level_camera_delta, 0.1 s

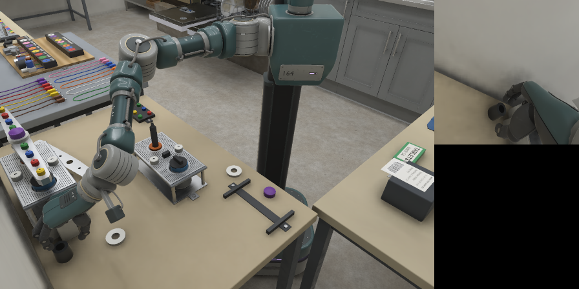R -342 597 444, -23 97 4, -89 -19 -42, 49, tips 15 15 124, 24 79 126, 7 78 125, -10 40 66, -22 39 59. Base. Camera 1458, -1 60 80, 100 1 0

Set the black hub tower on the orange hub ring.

R487500499500500500499t500500500i500500500m500500500r500500500l501500500 B500500500
